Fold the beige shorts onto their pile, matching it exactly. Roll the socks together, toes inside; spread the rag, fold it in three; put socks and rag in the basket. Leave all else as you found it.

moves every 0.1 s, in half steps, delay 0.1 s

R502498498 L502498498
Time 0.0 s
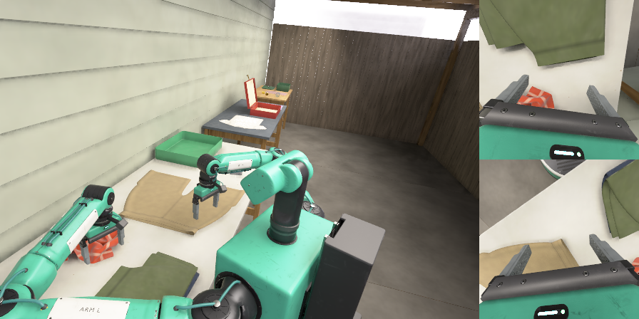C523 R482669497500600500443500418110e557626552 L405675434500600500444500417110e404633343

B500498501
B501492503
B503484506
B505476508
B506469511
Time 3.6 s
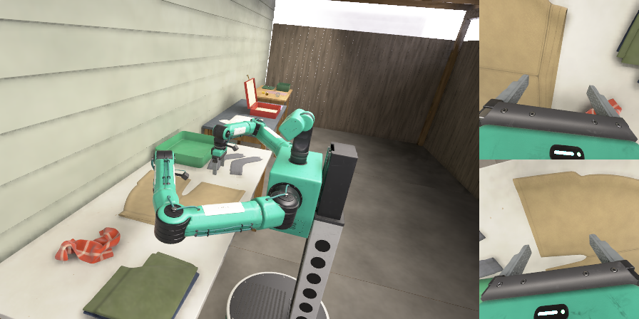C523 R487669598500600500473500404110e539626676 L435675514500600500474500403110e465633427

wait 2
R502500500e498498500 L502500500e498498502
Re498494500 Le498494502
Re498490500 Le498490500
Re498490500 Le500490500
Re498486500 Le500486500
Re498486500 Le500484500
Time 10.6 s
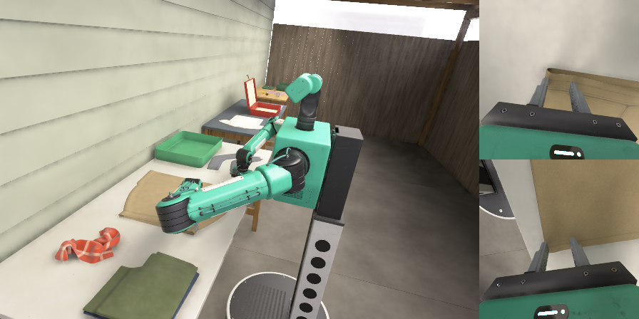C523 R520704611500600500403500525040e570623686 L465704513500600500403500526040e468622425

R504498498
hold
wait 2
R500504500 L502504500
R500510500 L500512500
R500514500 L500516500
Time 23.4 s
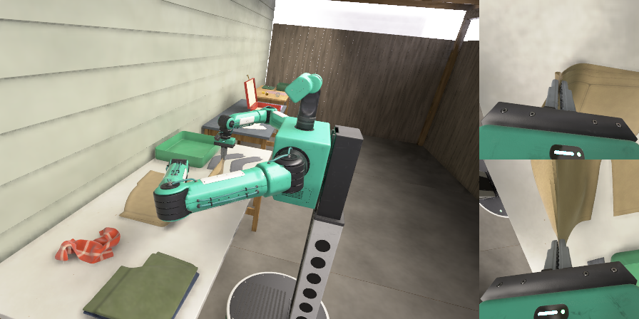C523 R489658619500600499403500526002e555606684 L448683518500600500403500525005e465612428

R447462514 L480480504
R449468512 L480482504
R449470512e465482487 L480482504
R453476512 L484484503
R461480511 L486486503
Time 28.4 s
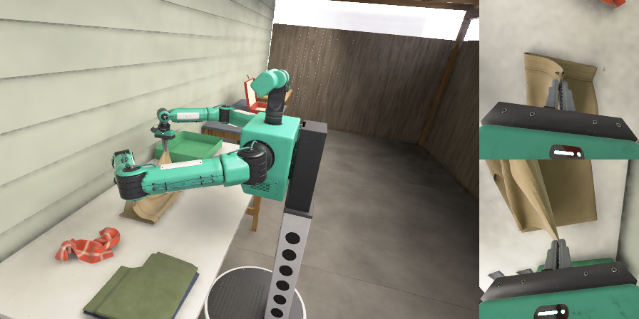C523 R402669642506600498404506526002e489611671 L395689532522597494406522524005e428617455

R463558509500500500500 L484524501497502488500
R467558509500500498500 L486524501497500488500
R471558508 L488526501497500490500
R472558506500500498500 L492526501497500490500e497514538
R478556506 L492524501497500492500
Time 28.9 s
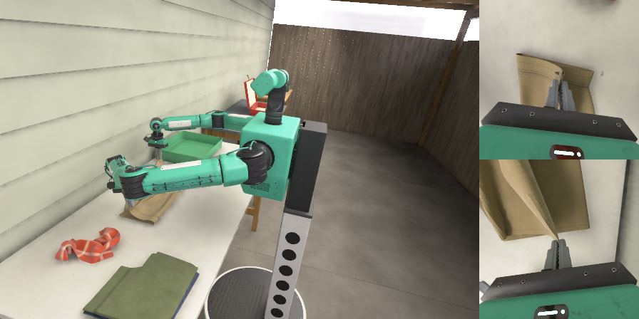C523 R393685644508600498404508526002e481618661 L391696533532595492409533524005e427622464

R482554503 L492522501497500492500
R488552503500500500500 L496522500497500492500
R490548503500500498500 L498520498497500492500
R494542500 L498518498498500494500
R496536500 L498516498498500494500
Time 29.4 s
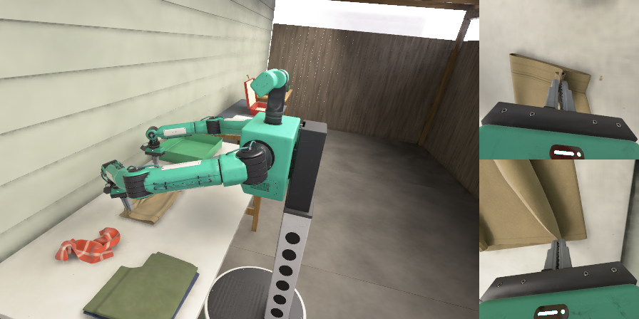C523 R389699645510600497404510526002e476624652 L389702533538592490411539523005e427625470

R498530500 L500512498
R500524500 L500510500498500496500
R502512500
R502502500500500498500
L504498498
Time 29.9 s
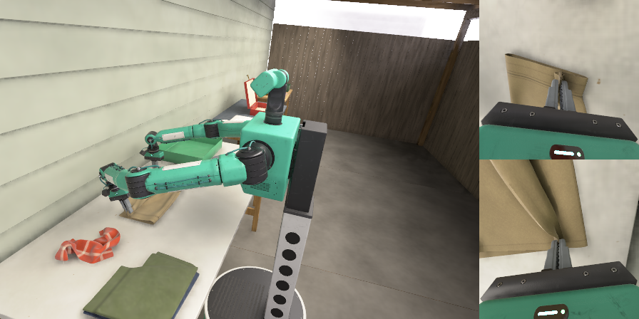C523 R388705645510599497404510526002e474627648 L388704533540591489412542523005e427627474

hold
R506496498
R508488499502498502500 L504498498502502502500
R510480497 L504494498502502504500
R516470497 L506488498502500506500
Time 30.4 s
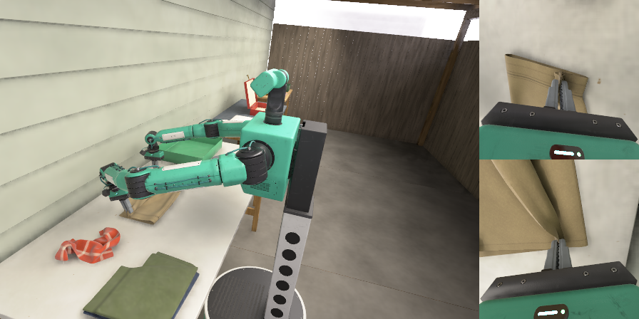C523 R388703645509600498404509525002e475626650 L389704533539592490412540524005e427627472

R522464494500500502500 L508482497501500508500
R526460494 L510476495503500510500
R529456492500500502500 L514472495503500510500
R531452489500500502500 L518472495503500510500
R535450489500500502500 L518470497503500512500e500478472
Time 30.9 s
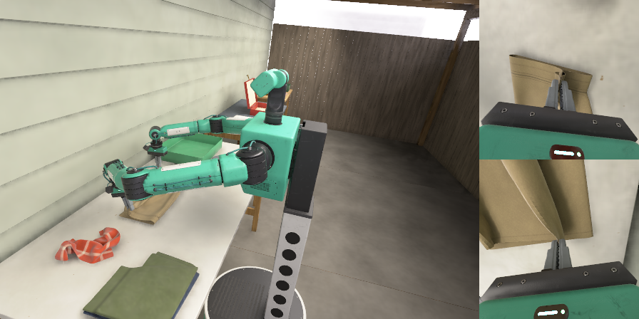C523 R394693643507600499403507525002e482621662 L391699532531595492408532524005e427623464

R539450491500500502500 L520470496503500512500e500476472
R541448491500500502500 L520470494503500512500
R543450488500502502500 L523470492503500512500
R545448486500502502500 L524468494505500514500
R547448486500500502500 L525468492505500512500
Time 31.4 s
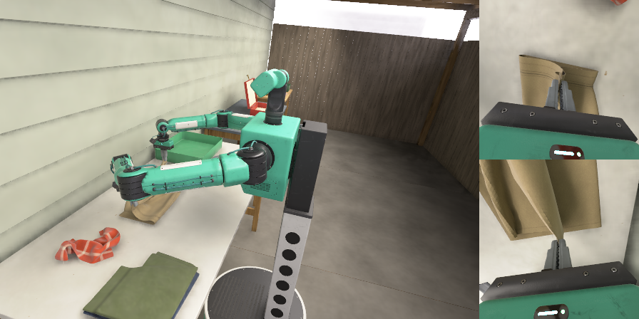C523 R405680641504600500403504525002e491615672 L396691531520598495405520525005e428617454

R547450486500500502500 L525468492503500512500
R547452486500500502500e528476526 L528470494503500512500
R549450488500500502500 L530472494503500510500
R551452488 L531472491503500510500
R551454486500500502500 L531472491503500510500
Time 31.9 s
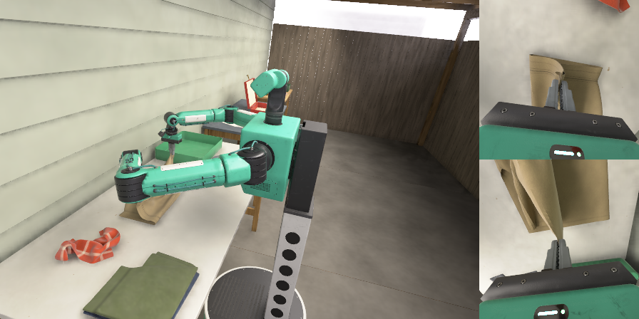C523 R417668637502600500403502525002e500609680 L403684530510599498404510525005e430613445

R553454486 L531474491503500508500
R553454486 L531476491500500506500
R553456486500500500500 L531476489500500506500
R555460485 L533476491502500506500e507486481
R555460483 L533478491502500506500e507484481
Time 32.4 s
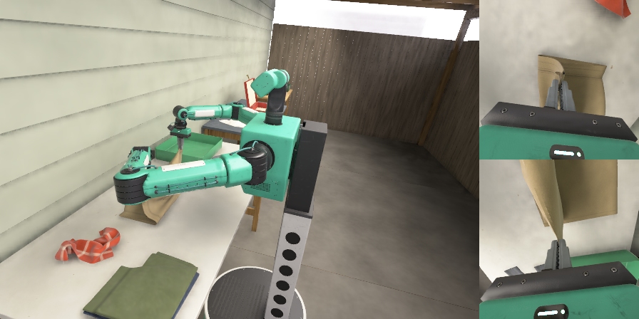C523 R430657634500600500403500525002e509605686 L411678527504600499403504525005e432610439

R555460485500500500500 L533480491
R555464485 L531482491500502502500
R555468485 L531482491500500502500
R551470486500500500500 L529486492500500502500
R547472486 L529488492
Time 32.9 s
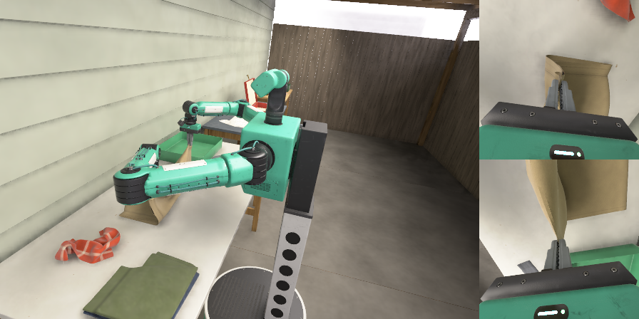C523 R444648630500600501403500525002e516602690 L419674525501600500403501526005e434608435

R545476488 L527490492
R541482489 L523492492
R535486491 L520494494
R529490492e512490505 L516494495500500502500
R518494495 L510496497
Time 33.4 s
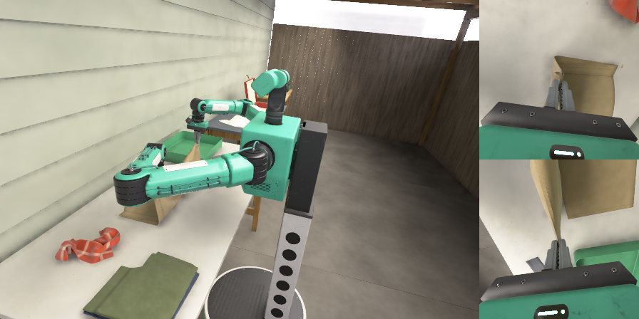C523 R454644628500600501403500525002e521600692 L425672524501600500403501526005e435607433

R508496497
hold
hold
hold
hold
